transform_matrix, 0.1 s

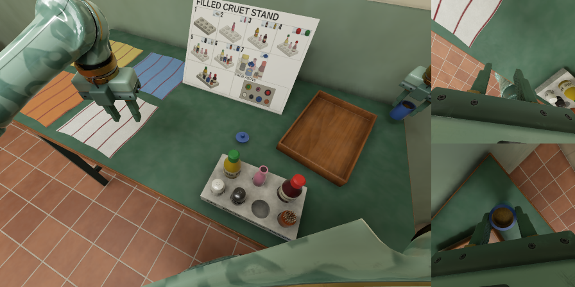R 414 -722 885, 6 -21 -98, -94 -34 2, 43. L 514 111 975, 0 0 -100, -27 -96 0, 42. Base. Head -15 56. Camera 148 -19 1327, 54 -14 -83, -26 -97 0
right matrix: 0.335 -0.940 0.059 0.414 -0.917 -0.340 -0.210 -0.722 0.217 0.016 -0.976 0.885; gripper: 0.043
left matrix: 0.963 -0.271 -0.004 0.514 -0.271 -0.963 0.001 0.111 -0.005 0.000 -1.000 0.975; gripper: 0.042
base: 0.000 0.000 0.000
head: -0.262 0.977

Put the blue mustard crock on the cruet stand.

right matrix: 0.351 -0.934 0.062 0.412 -0.911 -0.356 -0.209 -0.709 0.217 0.017 -0.976 0.908; gripper: 0.038
left matrix: 0.962 -0.271 -0.004 0.514 -0.271 -0.963 0.001 0.111 -0.004 0.000 -1.000 0.975
